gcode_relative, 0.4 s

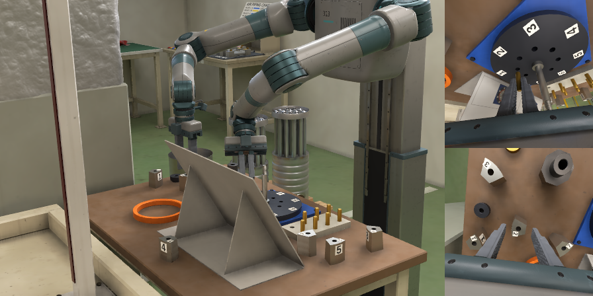R 559 -263 79, 0 0 -100, -9 100 0, 60. L 509 19 75, 33 54 -77, -85 52 0, 11. Base. Camera 1532 1497 725, -51 -81 -28, -84 54 -3

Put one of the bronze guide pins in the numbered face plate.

T2 G91 G1 X0.6 Y-0.6 Z-8.2 A0.0 B0.0 C0.0 S7.5
